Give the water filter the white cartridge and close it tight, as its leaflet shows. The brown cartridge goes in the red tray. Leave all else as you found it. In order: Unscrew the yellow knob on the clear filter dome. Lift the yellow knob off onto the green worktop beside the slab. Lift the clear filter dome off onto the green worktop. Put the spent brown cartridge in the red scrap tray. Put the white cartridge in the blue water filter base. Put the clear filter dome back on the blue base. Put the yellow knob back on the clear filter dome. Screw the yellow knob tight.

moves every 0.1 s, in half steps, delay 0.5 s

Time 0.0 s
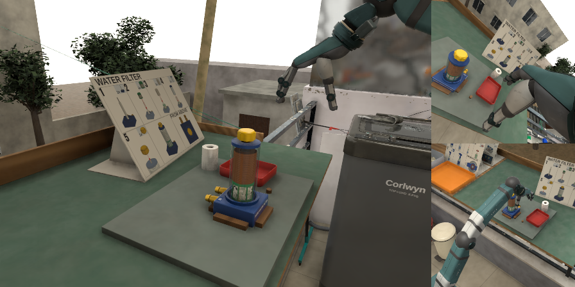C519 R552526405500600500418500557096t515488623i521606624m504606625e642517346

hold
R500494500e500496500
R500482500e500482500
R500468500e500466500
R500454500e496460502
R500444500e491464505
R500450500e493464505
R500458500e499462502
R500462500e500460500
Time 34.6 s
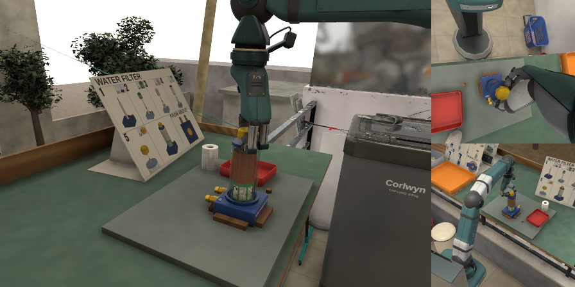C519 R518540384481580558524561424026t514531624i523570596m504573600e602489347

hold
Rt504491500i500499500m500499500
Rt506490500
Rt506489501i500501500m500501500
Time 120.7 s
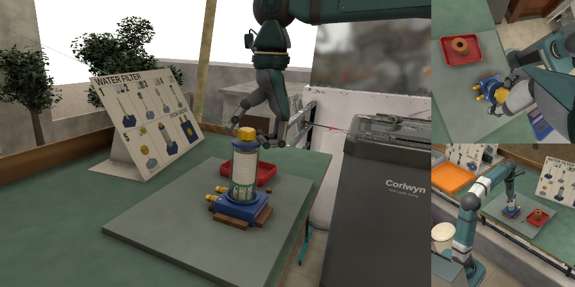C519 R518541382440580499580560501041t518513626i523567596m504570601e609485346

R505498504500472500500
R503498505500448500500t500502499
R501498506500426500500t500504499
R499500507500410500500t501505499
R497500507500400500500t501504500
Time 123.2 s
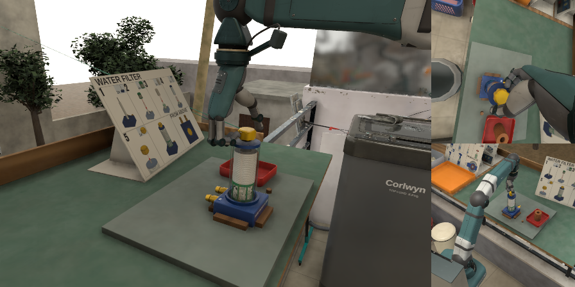C519 R519540382549580534434560455037t515517625i523567596m504570601e593495351

R506498502501398498500
R505500504501408498500
R501500506500432500500
R498500506500458500500
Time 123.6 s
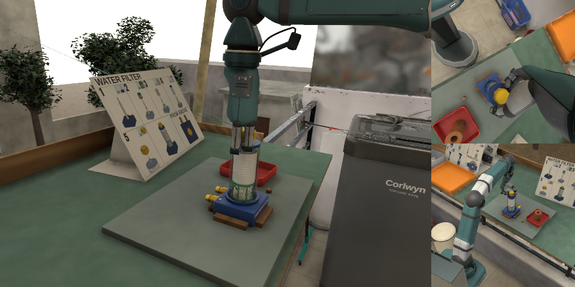C519 R519541382512580559483560422037t515517625i523567596m504570601e599490347

R498500503500480500500
hold
hold
Rt500508500
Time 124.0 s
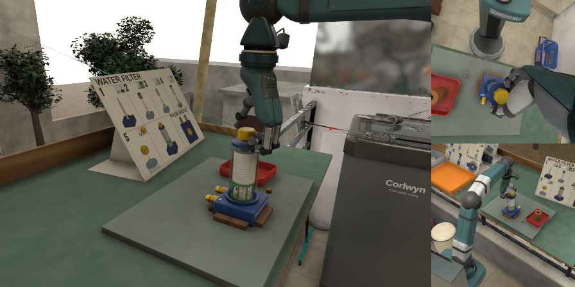C519 R519540382462580548549561437037t515517625i523567596m504570601e606487345

Rt498508501
Rt499513499
Rt500514498
Rt502514497
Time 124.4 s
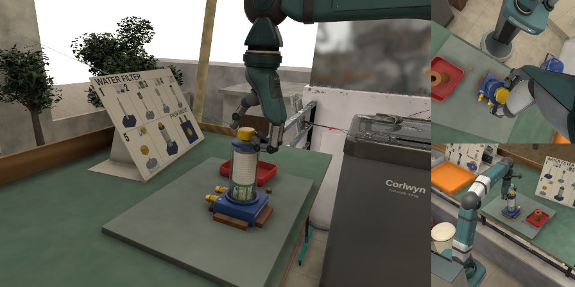C519 R518540383454579539560561448037t515517625i523567596m504570601e607486345

Rt501513497
Rt501513497
Rt500513497
hold
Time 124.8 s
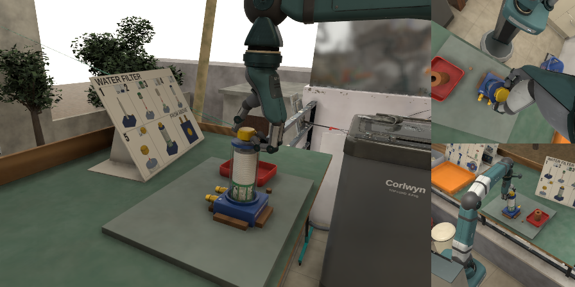C519 R518540383454579539560561448027t514527625i523567596m504570601e607486345

hold
R500502500498514499500
R498502499498534499500
R496502499500562500500
R496502499500586500500
R496502499500600500500
R496502499500608500500
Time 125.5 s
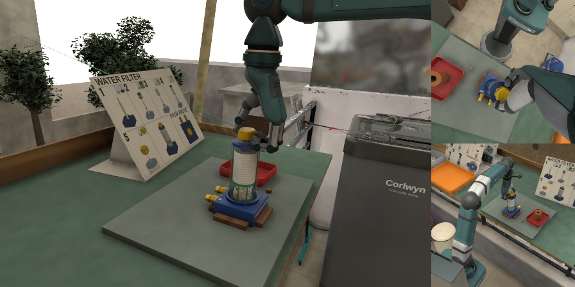C519 R518540383455580540559561447025t513529625i523568596m504571601e607486345

R494502501500610500500t504512497
R496502502500610500500t505511497
R496502502500612500500t505511497
R496502505500614500500
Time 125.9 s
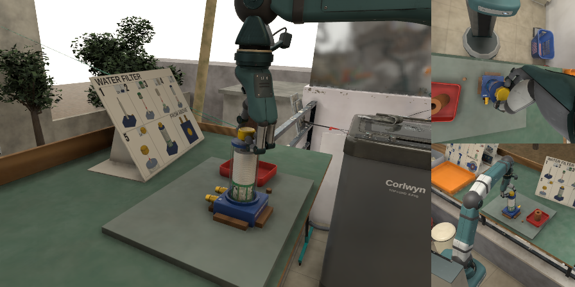C519 R518540383480580557526560425025t512530624i523569596m504572601e603488346

R498502503500616500500
R499502504500616500500t502511497
R499502504502616501500
R499502504502614501500
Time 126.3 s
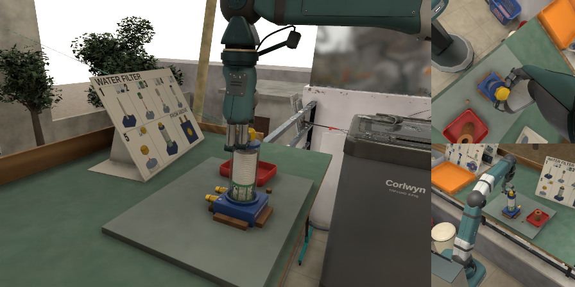C519 R519540383528580553463560429025t514530624i523569596m504572601e597492349

R501502506500614500500
R502502504500614500500
R502502504500614500500
R503502502500614500500
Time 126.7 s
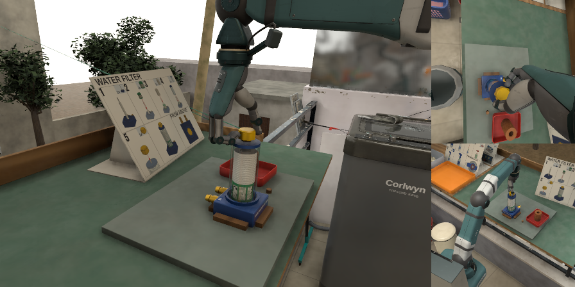C519 R520540382559580513422560483025t515530624i523569596m504571601e593495352

R503502502500612500500
R503502502500610500500
R504502501500608500500
R503502500500608500500t501511497
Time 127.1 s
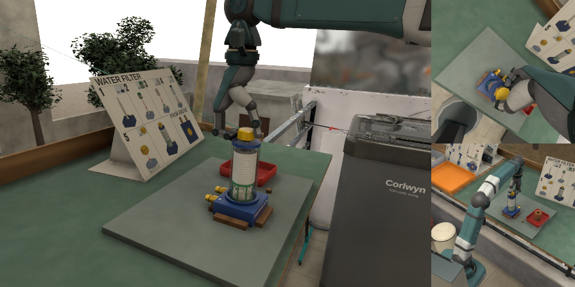C519 R520540381548580464436560548025t515530624i523569596m504571601e595494353

R503502500500606500500t500512497
R503502500500604500500
R504502498500604500500
R502502497500604500500
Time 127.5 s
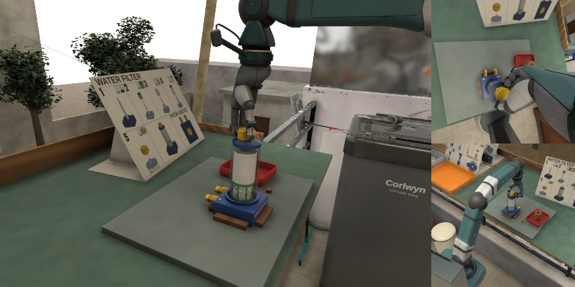C519 R519540381506580440493560579025t515530624i523568596m504571601e601490352

R502502497500600500500t502512497
R501502498498592499500
R501502498498570499500
R501502498500544500500
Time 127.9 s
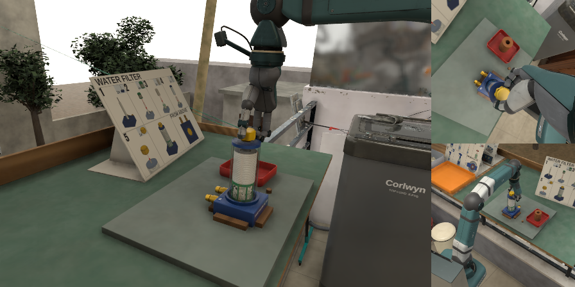C519 R518541381461580454552560561025t514529624i523568596m504571601e607487349

R500502500500522500500
R500502500t503512497
Rt504512497
hold
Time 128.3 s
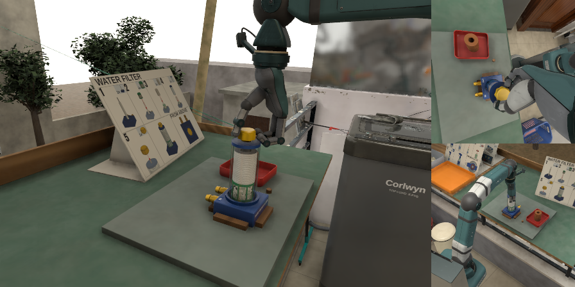C519 R517541382440580491579560512025t513529624i523568596m504571601e609486346

Rt504491500i500499500
Rt505488501
Rt505487501i500501500
Rt501488500i500501500m500501500
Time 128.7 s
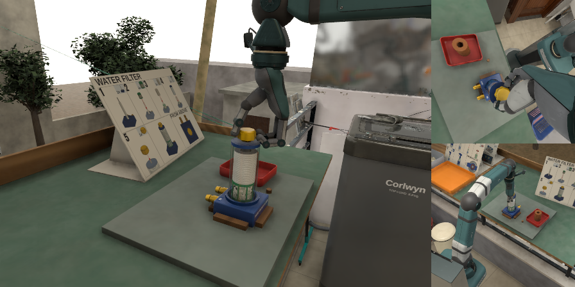C519 R517540382440580500580560501025t513529624i523568596m505571601e609486346

Rt497496499
Rt496501499
hold
hold
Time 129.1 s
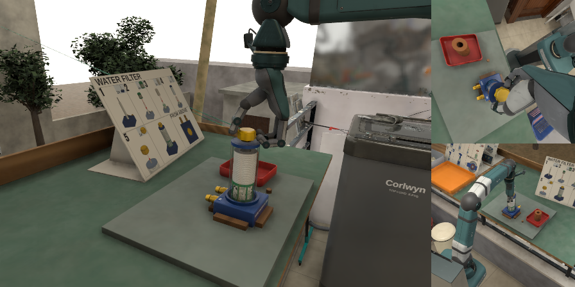C519 R518541382440580500580560501033t518521625i523567596m505570601e609486346

hold
hold
R502500501500488500500
R503500502500472500500
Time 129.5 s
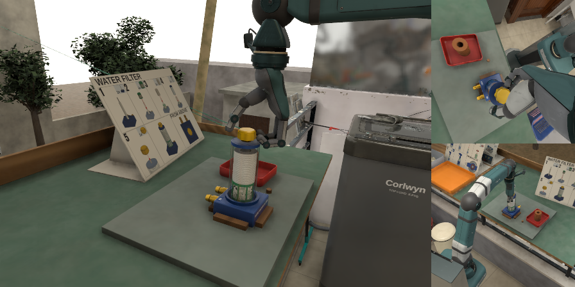C519 R518541382440580499580560501040t516515625i523568596m504571600e609486346

R505500504500448500500
R503500505500424500500
R499500507500408500500
R495500506500400500500
R493500505500396500500
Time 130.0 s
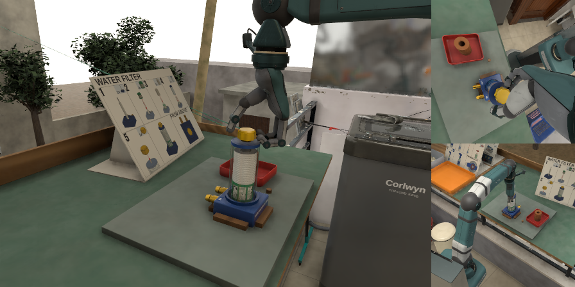C519 R518541382440580495580560506038t515517624i523568596m504571600e609485346

R495500503500394500500
R493500502500392500500
R493500502500392500500
R493500499500390500500
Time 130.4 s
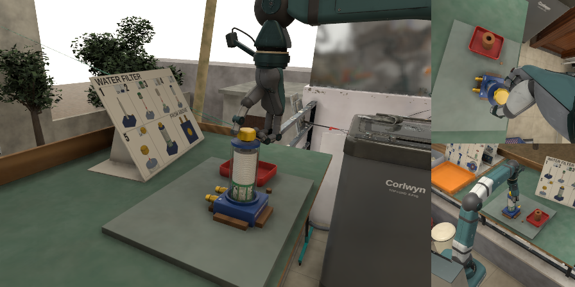C519 R518541382449580467567560543038t515517624i523568596m505571600e609486347

R494500498499388502500
R494500495500386500500
R494500495502384501500
R495500493500384500500
